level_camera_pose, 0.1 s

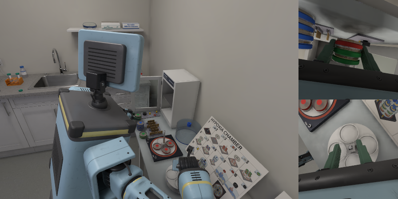R 189 735 578, 7 81 58, 99 2 -15, 37. L -78 806 1136, 82 48 32, -37 2 93, 58. Base. Camera 850, 1 49 87, 100 -2 0
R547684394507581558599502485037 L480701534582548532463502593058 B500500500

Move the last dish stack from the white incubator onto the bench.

L480706534581549533461502592054
